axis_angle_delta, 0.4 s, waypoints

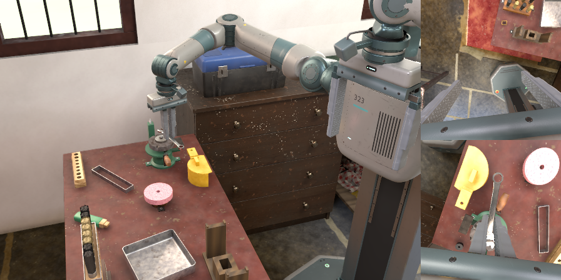R 419 -602 159, 0 -1 -100, 100 -8 1, 13. L 500 203 546, 0 0 -100, 0 -100 0, 128. Base. Camera 1123 571 972, -51 -68 -52, -79 61 -1

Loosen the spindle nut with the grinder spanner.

right position: -0.5 0.9 -3.7; rotation: 0.27 0.16 -0.95 1.8; gripper: 0.0
left position: 0.1 -0.2 0.0; rotation: -0.41 -0.91 -0.10 0.1
base: 0.0 0.0 0.0
